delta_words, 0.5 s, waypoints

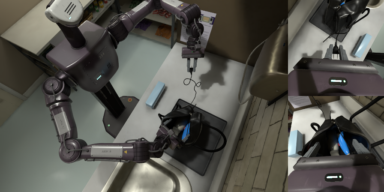R 81 843 220, 60 55 58, 69 0 -72, 110. L 175 753 527, -3 85 -53, -100 1 7, 20. Base. Camera 1907, -11 89 45, 99 12 0

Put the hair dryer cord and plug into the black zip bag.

R right 0 tipaway 0 open 1 L left 31 up 106 near 59 tipnear 1 ccw 5 close 11 B500500500
